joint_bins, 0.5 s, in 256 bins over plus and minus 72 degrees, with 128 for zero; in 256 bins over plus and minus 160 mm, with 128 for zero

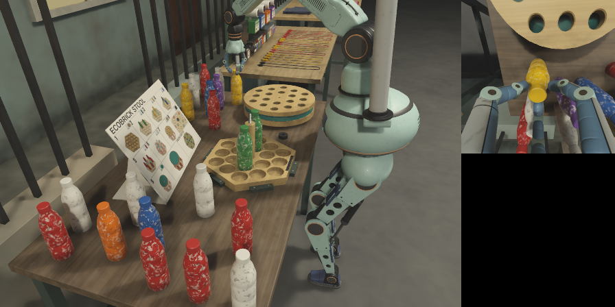R joints 26 46 75 3 53 -87, 540 -266 176, 0 -1 -100, 51 86 0, 37, tips 0 -26 147, 23 14 146, -23 14 146. Torso joints 298. Base. Camera 12 1261 724, 30 -79 -54, -94 -33 -4

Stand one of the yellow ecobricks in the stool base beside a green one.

128 129 128 128 127 128 20 128 137 125 117 122 123 138 121 123 128 128 128 128
